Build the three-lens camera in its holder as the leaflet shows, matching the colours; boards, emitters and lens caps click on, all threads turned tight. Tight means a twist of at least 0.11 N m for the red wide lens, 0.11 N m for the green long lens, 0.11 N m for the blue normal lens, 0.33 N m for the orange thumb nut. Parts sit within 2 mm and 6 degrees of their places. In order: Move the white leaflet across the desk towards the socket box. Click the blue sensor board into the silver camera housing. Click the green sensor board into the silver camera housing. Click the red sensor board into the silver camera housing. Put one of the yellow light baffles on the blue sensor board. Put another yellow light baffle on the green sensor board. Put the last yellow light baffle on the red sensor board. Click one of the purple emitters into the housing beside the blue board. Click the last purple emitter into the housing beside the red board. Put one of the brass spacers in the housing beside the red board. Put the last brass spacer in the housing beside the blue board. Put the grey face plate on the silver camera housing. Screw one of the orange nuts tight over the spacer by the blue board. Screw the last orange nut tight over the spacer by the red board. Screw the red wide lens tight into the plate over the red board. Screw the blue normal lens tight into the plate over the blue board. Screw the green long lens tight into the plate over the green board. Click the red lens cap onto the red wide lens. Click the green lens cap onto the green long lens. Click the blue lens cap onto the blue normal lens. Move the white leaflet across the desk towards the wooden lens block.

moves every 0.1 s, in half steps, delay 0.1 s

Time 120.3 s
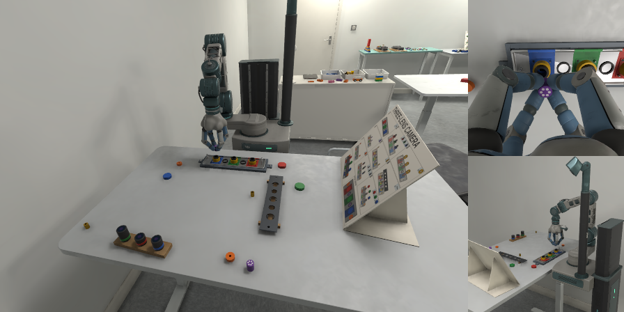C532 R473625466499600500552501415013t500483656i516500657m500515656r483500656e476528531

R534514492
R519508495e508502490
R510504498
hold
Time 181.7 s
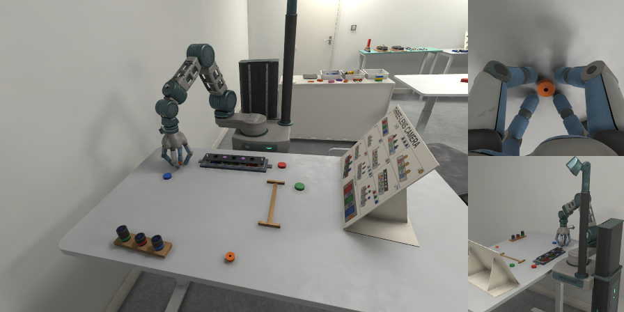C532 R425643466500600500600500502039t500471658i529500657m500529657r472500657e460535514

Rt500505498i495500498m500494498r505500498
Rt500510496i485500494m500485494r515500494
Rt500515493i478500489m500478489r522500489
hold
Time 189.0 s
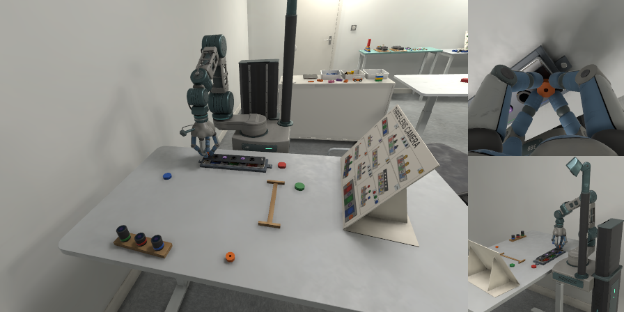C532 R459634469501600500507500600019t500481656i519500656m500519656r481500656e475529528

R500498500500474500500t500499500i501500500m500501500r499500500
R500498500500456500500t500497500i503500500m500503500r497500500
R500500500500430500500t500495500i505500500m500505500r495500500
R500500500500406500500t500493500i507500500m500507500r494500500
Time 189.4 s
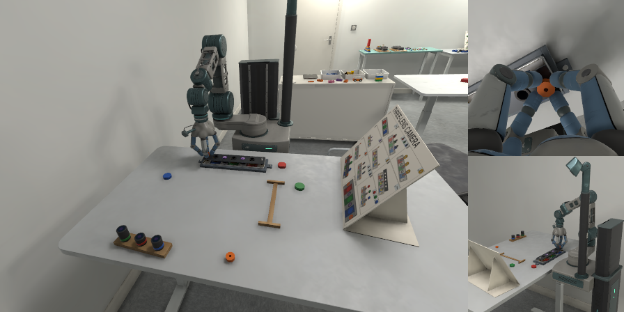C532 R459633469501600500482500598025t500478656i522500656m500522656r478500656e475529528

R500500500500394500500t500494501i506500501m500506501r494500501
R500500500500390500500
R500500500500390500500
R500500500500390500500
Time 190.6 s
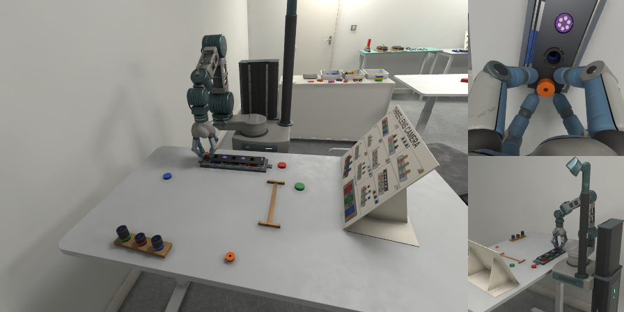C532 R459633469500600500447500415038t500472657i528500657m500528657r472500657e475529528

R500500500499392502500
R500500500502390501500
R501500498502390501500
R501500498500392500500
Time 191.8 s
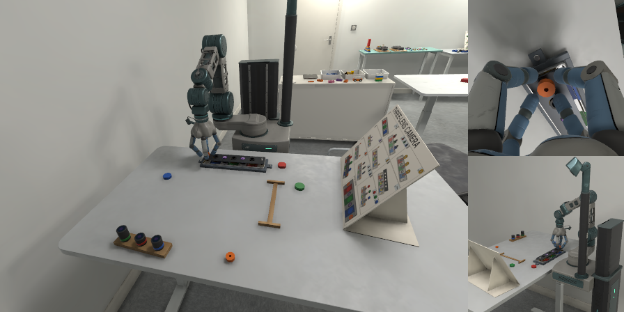C532 R459633469500600500598500520038t500472657i528500657m500528657r472500657e475529528

R500500500500390500500
R500500500500398500500
R500500500500436500500
hold
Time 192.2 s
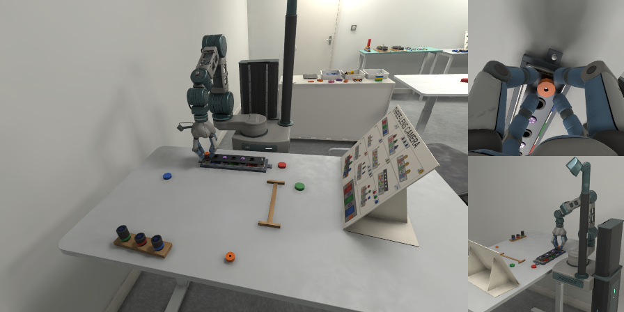C532 R459633469501600500555500584038t500472657i528500657m500528657r472500657e475529528

hold
R500500500500500500500
hold
hold
R500500500500504500500t500505500i495500500m500495500r505500500
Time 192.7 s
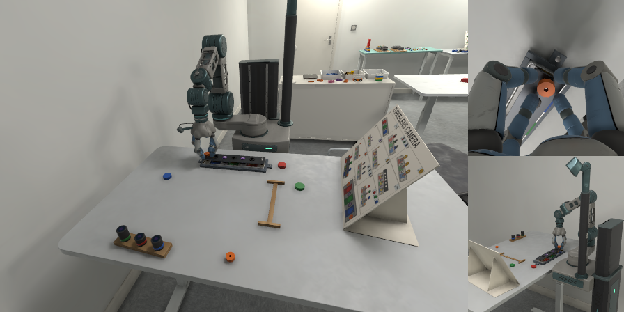C532 R459633469501600500546500589038t500472657i528500657m500528657r472500657e475529528

R500502500500510500500t500502500i499500500m500499500r501500500
R500502500500526500500t500504499i494500498m500494498r507500498
R500502500500544500500t500505500i496500500m500496500r504500500
R500500500499572502500t500504501i497500501
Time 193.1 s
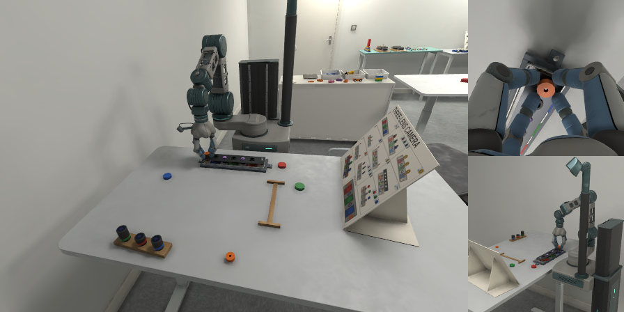C532 R459634469501600500562500579028t500477657i523500656m500523656r477500656e475529527

R500500500499596502500t500504500i498500501m500498501r502500501
R501500498500606500500t500504500i497500501m500497501r504500501
R500502500501608498500i496500500m500496500
R500500500500610500500t500503499i496500498m500496498r504500498
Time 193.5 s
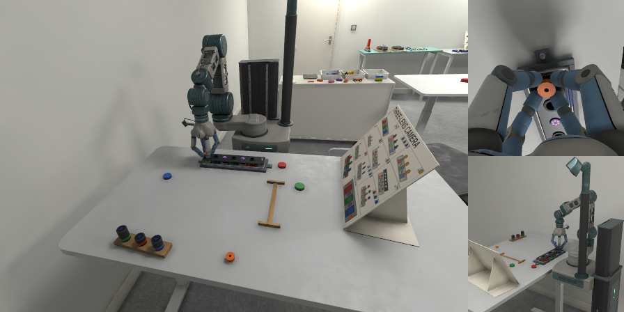C532 R459634469500600500599500516022t500480658i521500658m500521658r480500658e476529527

R500500500500610500500t500506497i490500495m500490495r509500495e495502502
R500502500500608500500t500510494i486500492m500485492r514500492
R502500501500608500500t500509495m500486493r512500493
R502500496500610500500
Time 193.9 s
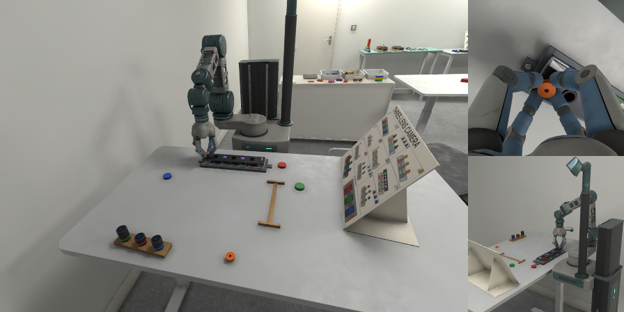C532 R459634470499600500585501448020t500481657i520500657m500520657r481500657e475529528

R501500498498610499500i487500494
R500498500498610499500
R500498500500608500500
R500498500500608500500
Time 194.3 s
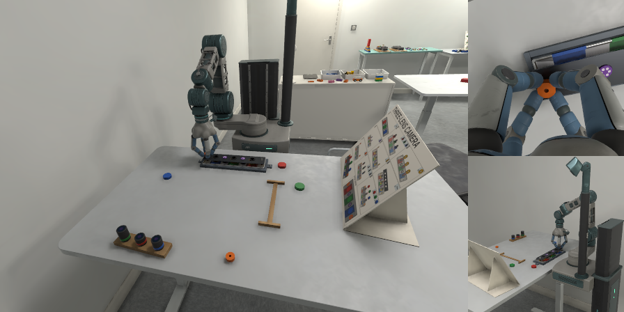C532 R459634470500600500520500402020t500481657i520500656m500520657r481500656e475529527

R500498500498610499500
R501498498498610499500
R501498498500610500500
R499498497500610500500
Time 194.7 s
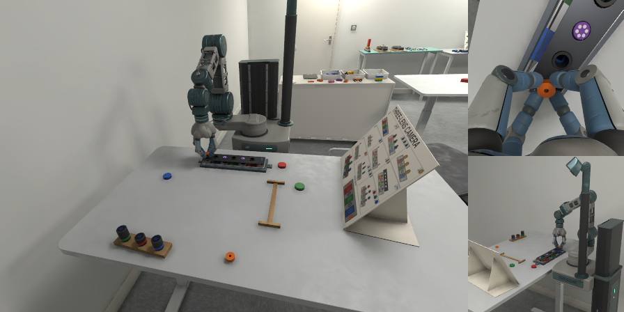C532 R459634470500600500435500424020t500481657i520500656m500520657r481500656e475529527

R498498499500608500500
R498498499500608500500
R498500499500610500500e494502504
R498498499498610499500
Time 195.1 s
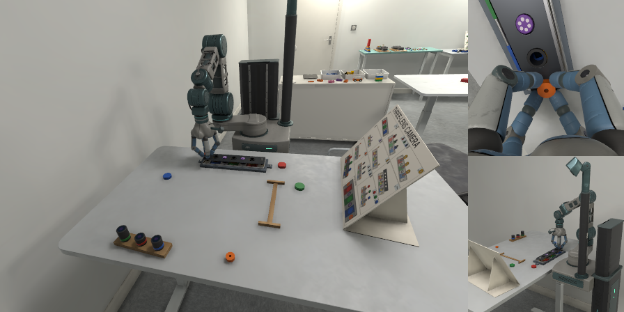C532 R459634469500600501401500484020t500481657i520500656m500520657r481500656e476528527

R500498500497610501500
R500500496500610500500
R501498498500610500500
R500498500498608499500
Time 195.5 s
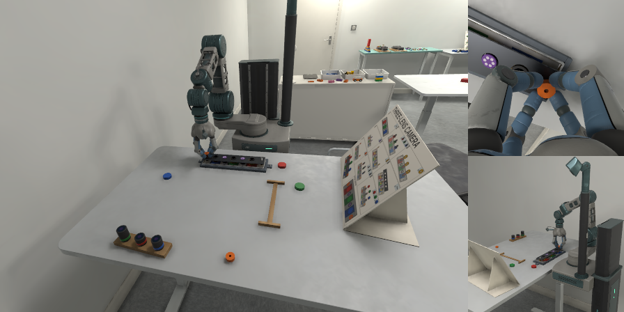C532 R459634469500600500427500569020t500481656i520500657m500520657r481500656e475529527

R500500500500608500500
R500498500500610500500
R500498500500602500500
R500498500500564500500
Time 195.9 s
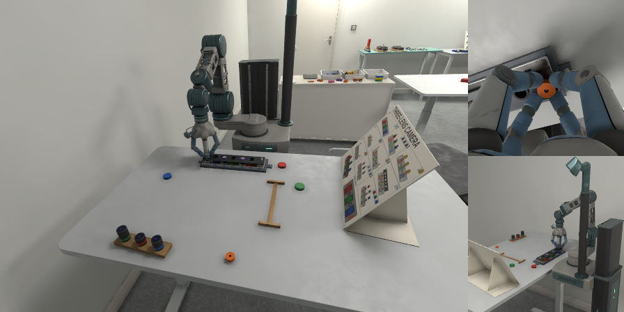C532 R459634469500600500489500599020t500481656i520500657m500520657r481500656e475529527

R500498500500524500500
hold
hold
hold
hold
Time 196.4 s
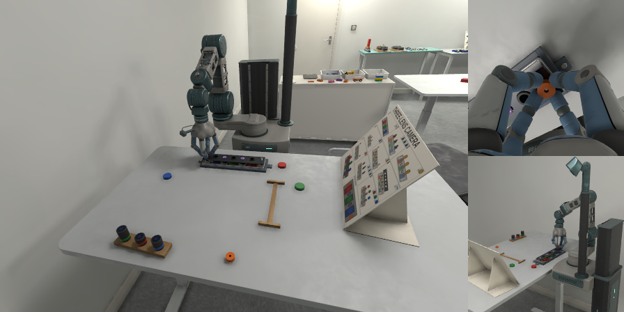C532 R459634469500600500508500600020t500481656i520500657m500520657r481500656e475529527

hold
hold
R500496500
Rm500486493r511500495
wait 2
R500498500500496500500t500504498i494500497m500493497r506500498
R500496500500490500500t500499500i501500500m500501500r500500499
R500496500500476500500t500498500i502500500m500502500r498500500
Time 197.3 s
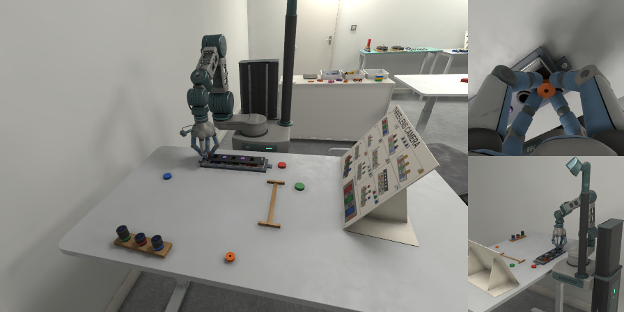C532 R459634469500600500506500600020t500481657i520500657m500520657r480500657e475529527

R500496500500456500500t500496500i504500500m500504500r496500500
R502498501500428500500t500494500i505500500m500505500r494500500
R500500500500404500500
R500500500500394500500t500496501i503500501r497500501
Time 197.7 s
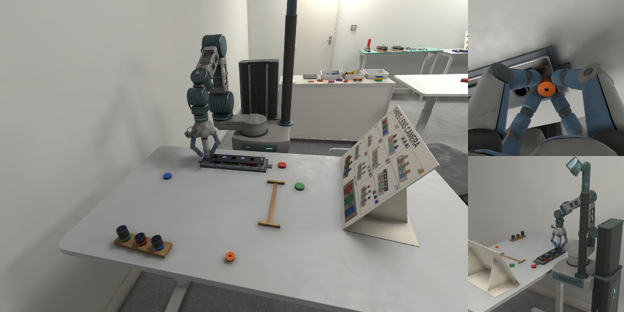C532 R459633469500600500456500590032t500474657i525500657m500526657r475500656e475528528

R500500500500392500500r498500501
R500500500500390500500m500501501
R500500500500390500500i501500500m500501500
R500500500500392500500m500501500
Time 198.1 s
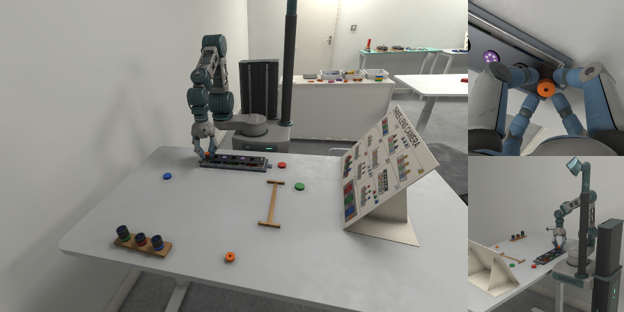C532 R459633469500600500408500540035t500473658i527500658m500527657r473500657e475528528

R500500500500392500500
R500500500502390501500
R500500500502390501500
R500500500500392500500
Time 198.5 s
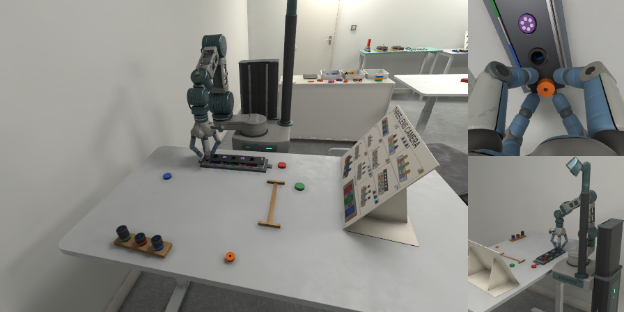C532 R459633469500600500408500461036t500473658i527500658m500528657r473500657e475528527

R500500500500392500500
R500500500500390500500
R501500498500390500500
R500500500500392500500
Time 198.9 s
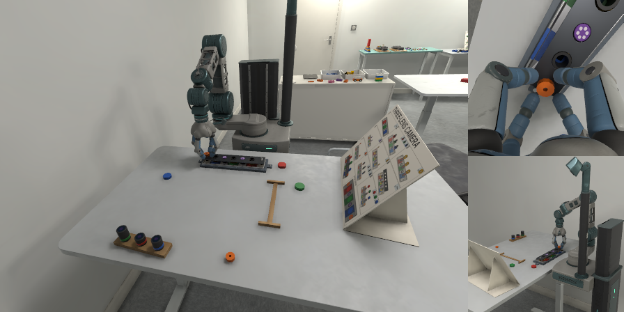C532 R459633469500600500465500406036t500473658i527500658m500528657r473500657e475528527

R500500500500392500500
R500500500500390500500
R500500500499390502500
R500500500499392502500
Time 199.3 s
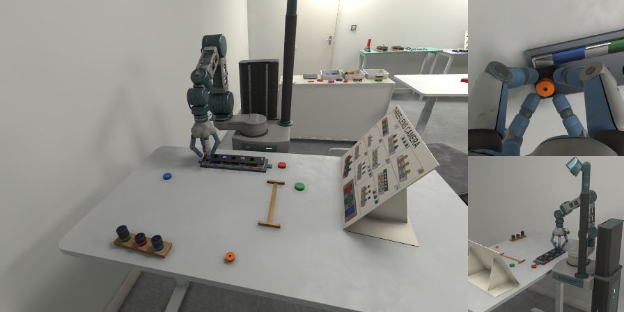C532 R459633469500600500544500410036t500473658i527500657m500528657r473500657e475528527

R502500501502392501500
R500498500502390501500
R500498500500390500500
R500500500500392500500
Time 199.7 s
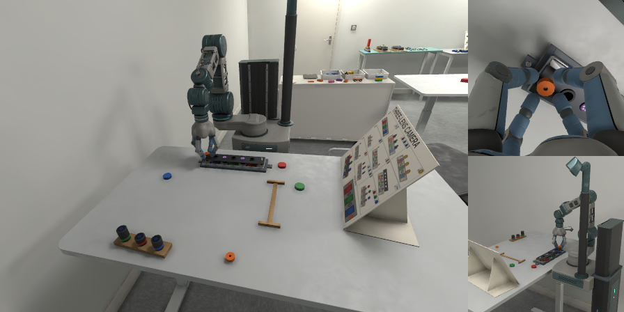C532 R459633469500600500595500470036t500473658i527500658m500528657r473500657e475528527

R500500500500392500500
R500500500500390500500
R500500500500390500500
R500500500499392502500
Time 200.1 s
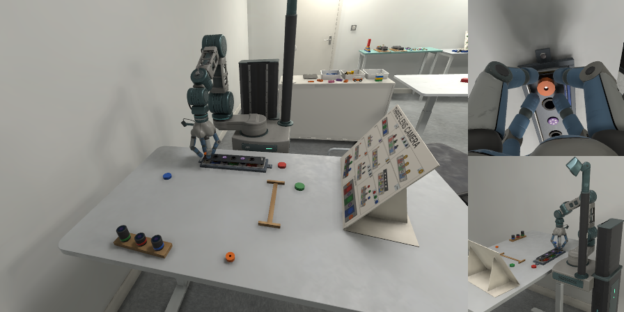C532 R459633469500600500588500548036t500473658i527500657m500528657r473500657e475528528

R500500500499400502500
R500500500500436500500
R500500500500476500500
hold
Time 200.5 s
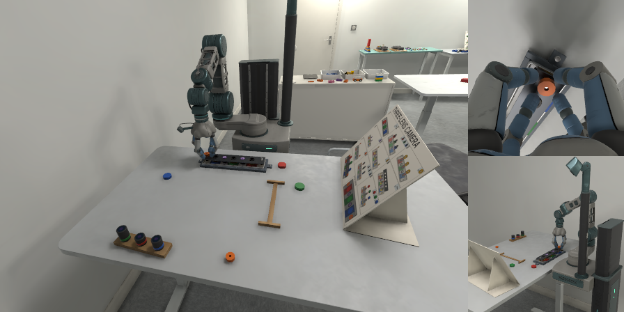C532 R459633469500600500546500589036t500473658i527500657m500528657r473500657e475528528

hold
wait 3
R500502500
hold
hold
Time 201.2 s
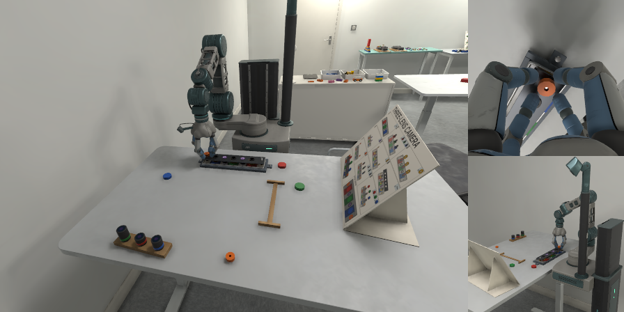C532 R459633469500600500546500589036t500473658i527500657m500528657r473500657e475528528

hold
R500500500500504500500t500505500i495500500m500490500r505500500
R500500500500510500500
R500502500500524500500t500505500i495500500m500495500r505500500
R500502500500542500500t500505500i495500500m500497500r505500500
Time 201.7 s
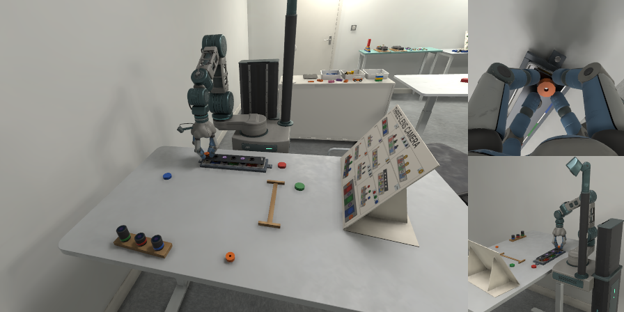C532 R459634469500600500551500586024t500477658i524500658m500520658r477500657e475528527

R501500498500572500500t500501500i499500500r501500500
R501500498500596500500t500503498i495500497m500493497r505500497
R500500500500606500500t500506496i490500494m500487494r510500495
R500500500498608499500t500509495i486500493m500484492r513500493
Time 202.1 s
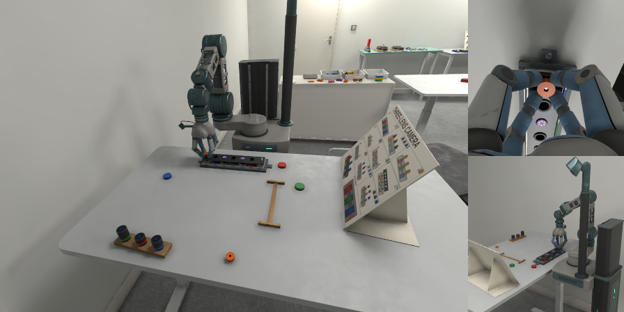C532 R459634469500600500585500553022t500479657i521500657m500520658r480500657e475528527

R500500500500610500500r512500494e496504505
R500498500500610500500
R500498500500610500500r511500495
R500500496500608500500
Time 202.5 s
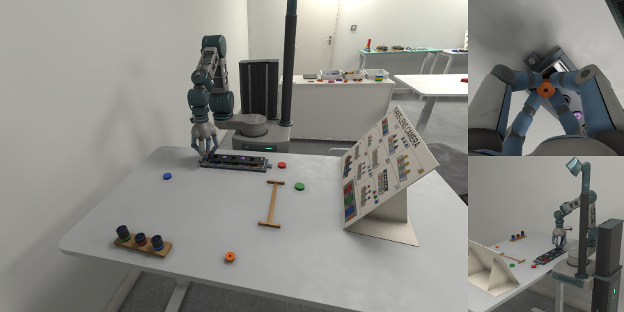C532 R459634470500600500594500466019t500480656i520500656m500518657r481500656e475529527

R501498498500608500500
R500498500500610500500
R500500500500610500500
R500500500500608500500
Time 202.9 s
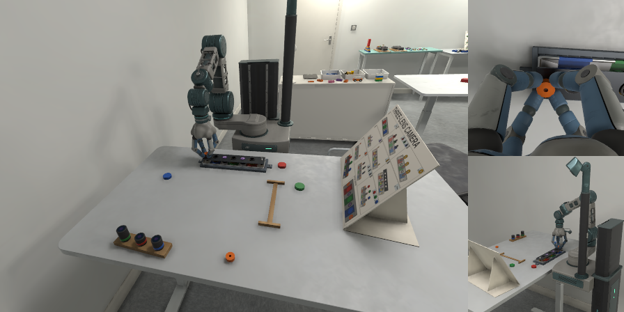C532 R459634469500600500549500413019t500480656i520500656m500518657r481500656e475529527

R500498500500608500500
R500498500500610500500
R502498501500610500500
R502498501500608500500
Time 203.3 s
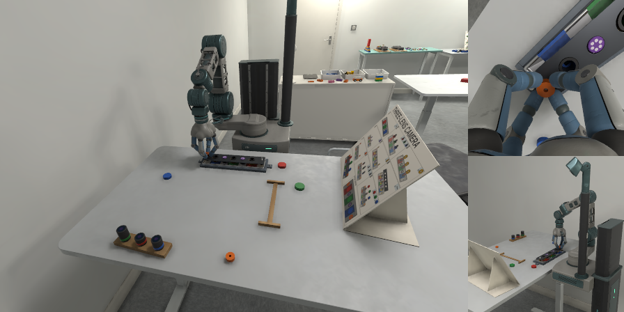C532 R459634469500600500471500404019t500480656i520500656m500518657r481500656e475529527

R500498500500608500500
R501498498500610500500
R500500500498610499500
R500500500498610499500
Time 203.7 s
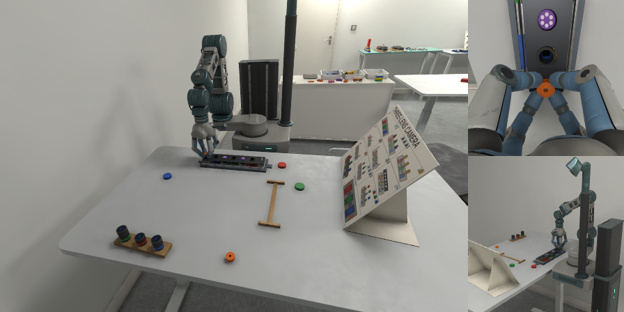C532 R459634469500600501411500455019t500480656i520500656m500518657r481500656e475529526

R500498500500610500500e495502502
R501498498500608500500
R500498500500608500500
R499500497500610500500
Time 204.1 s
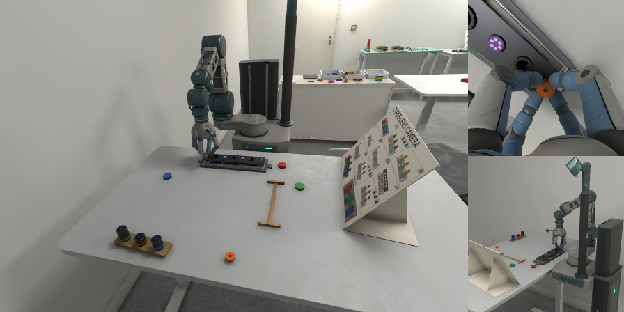C532 R459634470500600500406500534019t500480656i520500656m500518657r481500656e475529527

R501498498500610500500
R501498498497608501500
R501500498500608500500t500507497i491499496m500483491r513499493
R506500500500602500500t500507497i492500496m500482491
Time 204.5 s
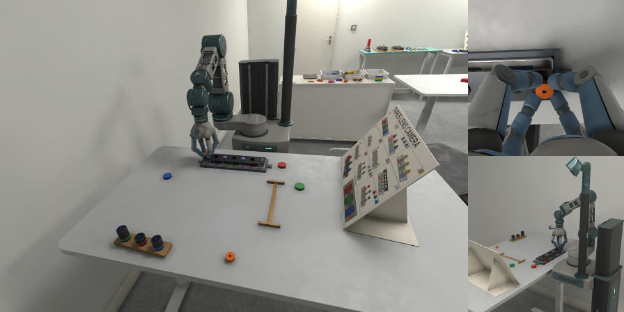C532 R458634469500600500459500591021t500481656i515500655m500521658r477500658e475529527

R513502501501566498500
Rm500485493r517500493
R509502499501504498500i493500496
hold
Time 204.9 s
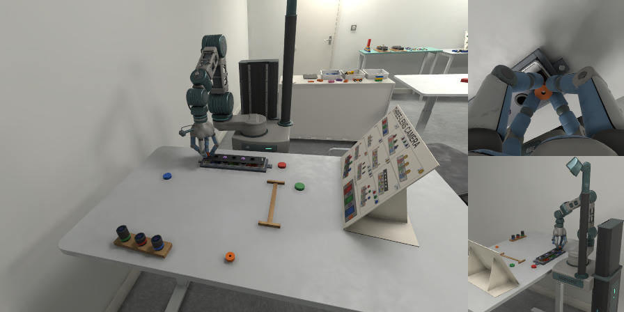C532 R458634469500600500508500600018t500482655i513500653m500520658r475500658e475529527

Rm501485492
Rt500505498i495500497m501489495r512500495
R509502499500494500500t500502499i498500499m500496498r504500498
R509500499500488500500t500499500i501500500m500501500r499500500
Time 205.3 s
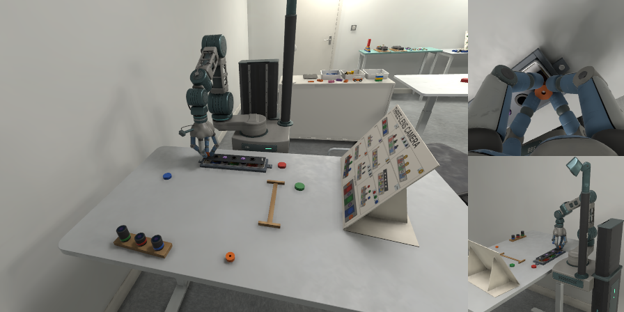C532 R458634469500600500508500600019t500482656i514500653m500520658r475500658e475529527

R509500499501472498500t500497500i503500500m500503500r496500500
R507500499501454498500t500495500i504500500m500504500r494500500
R503500499500426500500r497500500
R502500501500402500500
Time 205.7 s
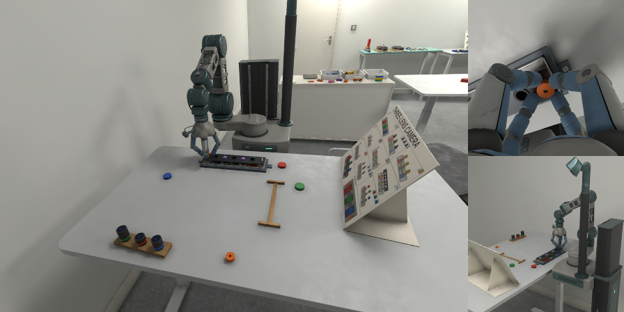C532 R459634469500600500483500598027t500478656i519500654m500524658r471500658e475529527

R502500501500392500500
R500500500500392500500
R500500500500392500500
R500500500500392500500
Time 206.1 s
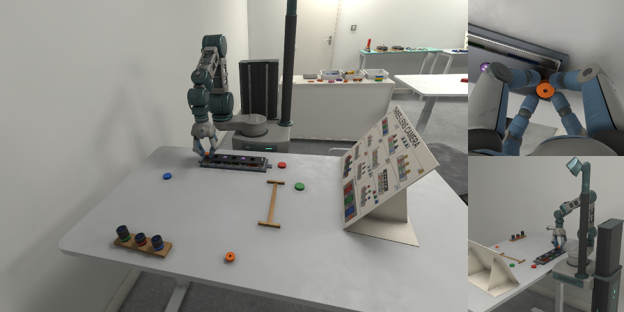C532 R459634469500600500418500557030t500476656i520500654m500525658r471500658e475529527

R500500500502390501500
R500500500502390501500
R500500500500392500500
R500500500500392500500
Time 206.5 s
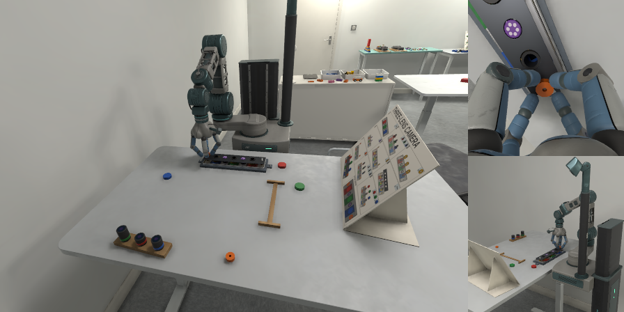C532 R459634469500600500402500480030t500476656i520500654m500525658r471500658e475529527

R499500502500392500500
R500500500502392501500
R500500500502390501500i498500499
R500500500500390500500
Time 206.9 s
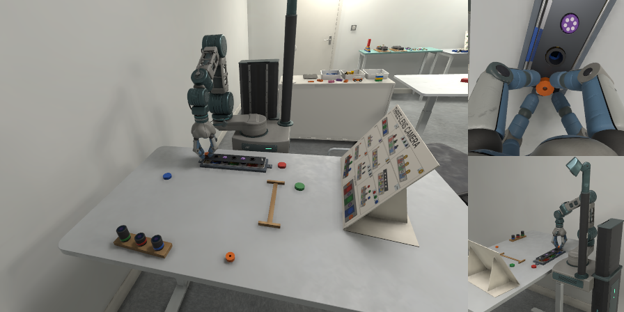C532 R459634469500600500447500415030t500476656i520500654m500525658r471500658e475529527

R499500502500392500500
R499500502500392500500t500501500
R500500500502392501500i497500499
R500500500502392501500
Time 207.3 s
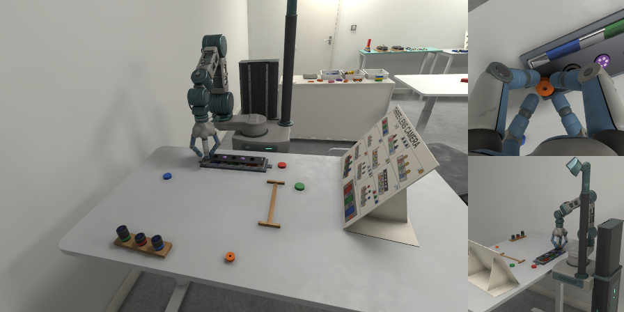C532 R459634469500600500524500403030t500476656i520500654m500525658r471500658e475529527

R498500499500390500500
R498500499500390500500t500501499
R498500499499392502500i496500498
R498500499499392502500
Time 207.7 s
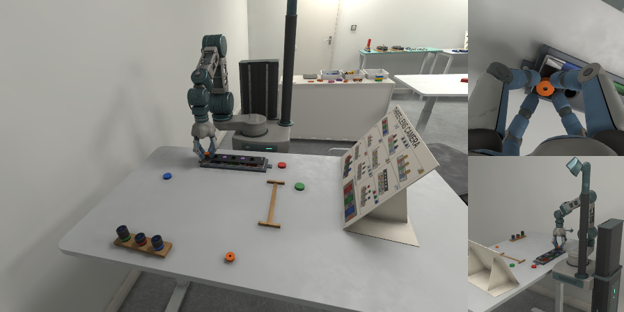C532 R459634470500600500587500451030t500477656i521500654m500525658r471500658e475529527

R498500499500390500500t500501500m500501500
R499500497500390500500i496500498
R499500497500392500500t500500501
R501500498500392500500t500499500i495500498
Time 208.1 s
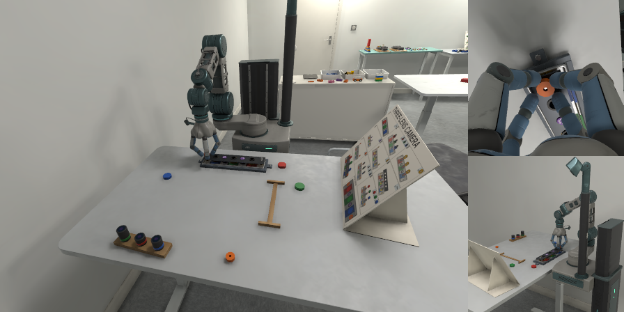C532 R459634470500600500596500529029t500477655i520500654m500526658r471500658e475529527

R501500498500390500500
R501500498500398500500
R501500498500436500500
R502500496498476499500i495500498
